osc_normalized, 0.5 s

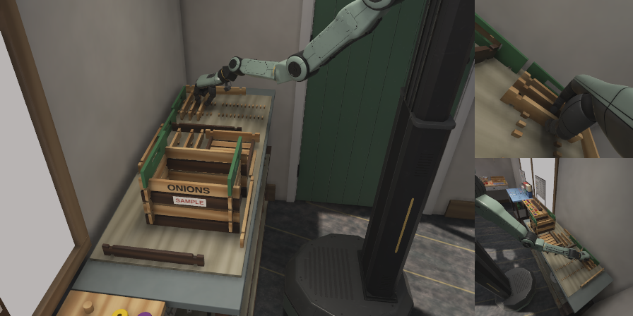R 719 -389 54, 22 -16 -96, 96 -12 24, 5, tips 19 39 148, 21 74 150, 8 52 89, -13 48 79. Base. Camera 346 1273 948, 10 -81 -58, -99 -12 -1

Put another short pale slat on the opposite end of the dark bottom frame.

[-0.003, 0.001, -0.013, 0.000, 0.000, 0.000, 1.00, -0.002, 0.027, 0.000, -0.003, -0.033, 0.000, 0.000, 0.000, 0.000, 0.000, 0.000, 0.000, 0.000, 0.000, 0.000]
